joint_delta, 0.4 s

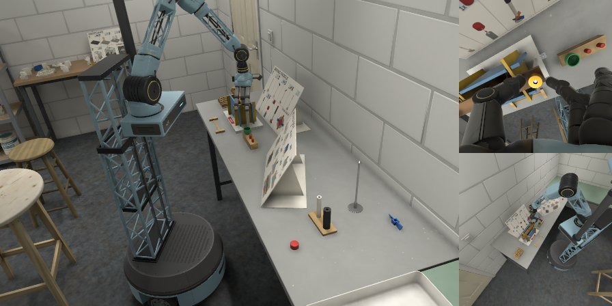R joints -76 38 -37 118 38 37 105, 457 415 182, 0 1 -100, -4 -100 -1, 40, tips 0 -32 176, 30 115 165, 0 31 178, -30 112 167. Torso joints 643. Base. Camera 855 -1483 1034, -23 82 -52, 97 21 -11

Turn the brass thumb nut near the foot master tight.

R586467608499395470122498t500500500i500510492m500499500r500511491 B500500500
